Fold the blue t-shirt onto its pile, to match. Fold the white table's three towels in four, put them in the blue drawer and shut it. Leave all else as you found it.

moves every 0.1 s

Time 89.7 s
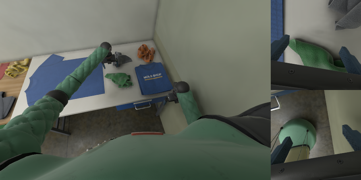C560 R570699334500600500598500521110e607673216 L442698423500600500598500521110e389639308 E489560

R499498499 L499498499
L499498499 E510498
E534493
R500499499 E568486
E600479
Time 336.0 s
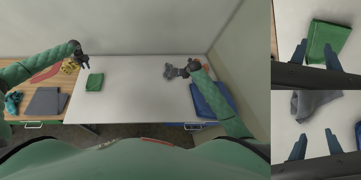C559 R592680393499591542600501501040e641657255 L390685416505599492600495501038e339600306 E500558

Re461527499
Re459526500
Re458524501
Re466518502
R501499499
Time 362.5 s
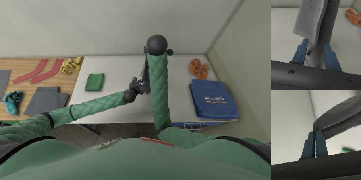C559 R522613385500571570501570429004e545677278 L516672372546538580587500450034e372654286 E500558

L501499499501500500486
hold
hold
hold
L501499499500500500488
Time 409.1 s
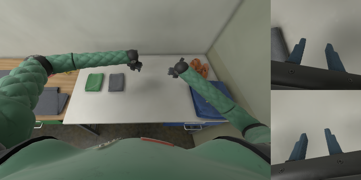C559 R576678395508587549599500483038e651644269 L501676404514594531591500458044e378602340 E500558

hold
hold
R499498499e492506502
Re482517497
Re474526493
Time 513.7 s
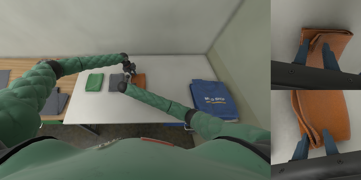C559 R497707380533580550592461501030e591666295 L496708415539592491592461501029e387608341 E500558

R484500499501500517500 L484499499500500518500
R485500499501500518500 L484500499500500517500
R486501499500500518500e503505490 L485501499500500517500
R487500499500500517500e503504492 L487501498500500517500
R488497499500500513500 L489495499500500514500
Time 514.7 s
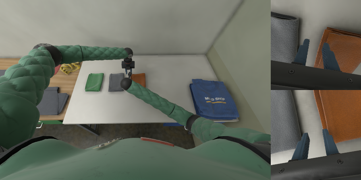C559 R485699379500587550600500501030e593669288 L484699415500600491600500501029e391592349 E500558

R504476493 L496476497
R508478490e507495504 L498477496
R511480486 L497479495
R512482485500500500503 L498481494
R512485483 L498484493
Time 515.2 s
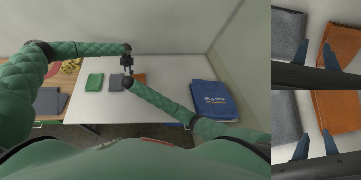C559 R489689374500587550600500501030e597668287 L482689413500600491600500501032e385587349 E500558

R513485483 L499485494
R515487482 L499487494e500493502
R515488483 L499488493e502495503
R513491486 L499491494
R510493489 L500494496
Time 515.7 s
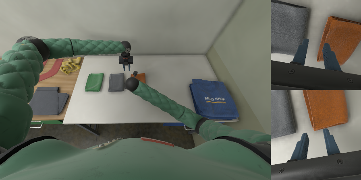C559 R496683366500587550600500501033e604668283 L481683410500600491600500501032e382583349 E500558

L501496498
R502498498
hold
hold
B499501500
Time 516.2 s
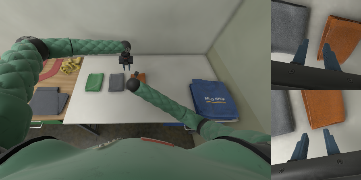C559 R497682365500587550600500501033e605668282 L481682410500600491600500501032e382583348 E500558

B493506500
B482516500
B470525500
B462532500
B460533501
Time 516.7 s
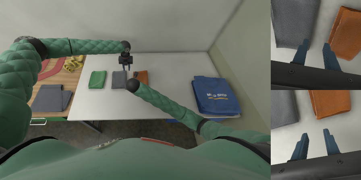C559 R495682363499587550600500501033e603668280 L479682408500600491600500501032e378582346 E500558

B463530501
R502501502 B474522500
B487511500
hold
hold
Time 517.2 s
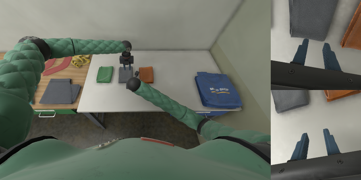C558 R499682368500587550600500501033e608668285 L483683413501600491600499501032e386584352 E500558

hold
hold
hold
hold
hold
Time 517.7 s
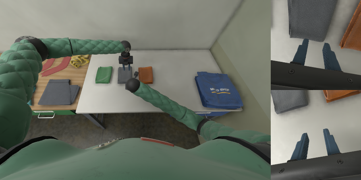C559 R497682364500587550600500501033e605668282 L481682410500600492600500501032e382583349 E500558

hold
hold
hold
R509498493500499498500 L496497494
R518498486501497496500 L491494488501500500500
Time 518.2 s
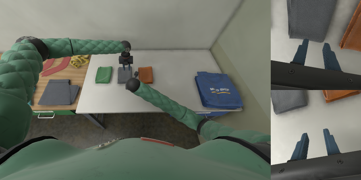C559 R498682364500587550600499501033e606667281 L480682409500600491600500501032e381583347 E500558

R530498480501495494500 L486493482502500500500
R538498476501493493500 L484492479502500500500
R545500475501493492500e546482489 L482493477502500500500
R545500476501493491503e546479489 L482493478502500500500
R544500477501493491500e544478488 L482494479502500500500
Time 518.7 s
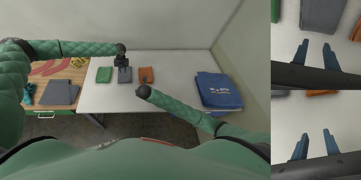C559 R517682354506585552598486512033e627660275 L472679400500600495600500501032e369581342 E500558

R544500476501493491500e543476485 L482494478502500500500
R544501475501493491500e543475484 L481495477502500500500
R543500475501493491500e542473484 L481494477502500500500
R543500476501493491500e540471484 L481494477502500500500
R543501477500493491500e540468483 L481494477502500500500
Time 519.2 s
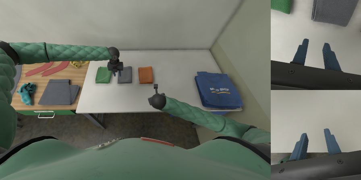C559 R540683341512583555592470525036e651646265 L462677388501600499600499501032e356578334 E500558

R543502477500492491500e538466483 L481496478
R544501477501492491503e538463482 L480496477502500501500
R544501477501493491500e536462482 L481496477
R544501476501493490500e535459482 L480496477502500500500
R543501477501492490500 L481498477502500500500
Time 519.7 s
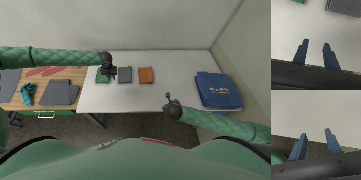C559 R563684330518579558582455536039e671626255 L452675377500600503600500501032e345576325 E500558

R543502478501492490500 L480498477502500500500
R544504477501492490500 L481498477502500500500
R542505477501491490500 L481498479502500500500e484494484
R542508476501491489500 L482498479502500500500e484495483
R540511477502491489503 L483498480502500500500e487497484
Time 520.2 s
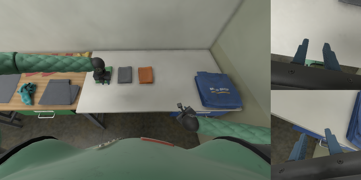C559 R586687319522574563565441547039e685602245 L442674366500600507600500501032e335573314 E500558

R540514477502492489500 L482499479
R540515477501492489500 L482499480502500500500
R538517479501492490500 L483499481
R539519479501491490500 L483499480502500500500
R539522480501491489500 L482498480502500500500
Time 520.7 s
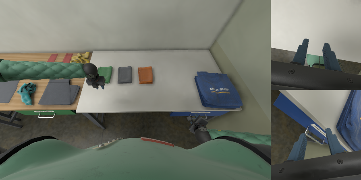C559 R607696308525568569545429554042e691586239 L433674356500600510600500501032e326572303 E500558

R537522483501491489500 L482498479502500500500
R536525487501490488503 L482499479502500500500
R536527491501490488500 L481500479502500500500
R534531496501492489500 L481499479502500500500
R531533500501493491500 L482499479502500500500
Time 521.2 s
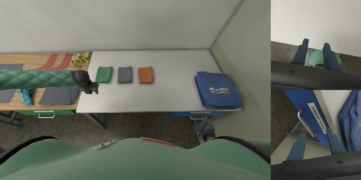C558 R627711303526561575519421558045e692583236 L424674346500599514600500501032e318571289 E500558

R526536505501494493500e495518504 L483500480e490494480
R523538509501495494500 L484500482502500500500
R521540514501495494500 L485500483
R518538513500496494500 L487500485501500500500
R514532512500497495500 L489500487501500500500
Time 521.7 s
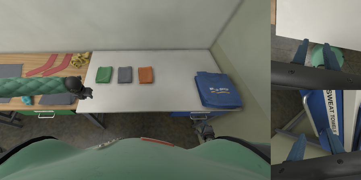C558 R639731309526556578504418558045e689595238 L416674337500599516600500501032e313568278 E500558

R509523509500497497500 L493500490
R504511504 L496499495
R501503501500500499500 L498499498
hold
hold
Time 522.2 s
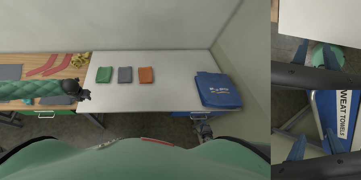C558 R642738312525555579500418557045e687600238 L414675335500599517600500501032e312567274 E500558

hold
hold
R499498499 L499499499
R498498499 L498500499
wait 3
R500500504500500500497
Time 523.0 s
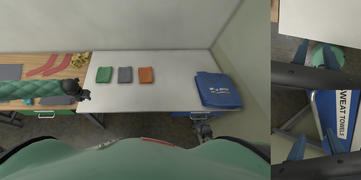C558 R641738311526556579500418557045e687600238 L414675335500599517600500501032e312567274 E500558

R500502511
R500505518
R500508522500499500493
R502511524
R504511523
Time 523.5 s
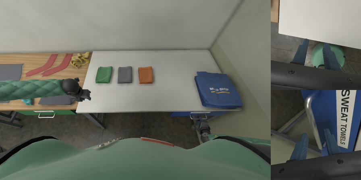C558 R642742321525556579499418557035e685605241 L414675335500599517600500501032e312567274 E500558

R505511517
R505508511
R502503505
R500500501500500500497
R500499499500500500497
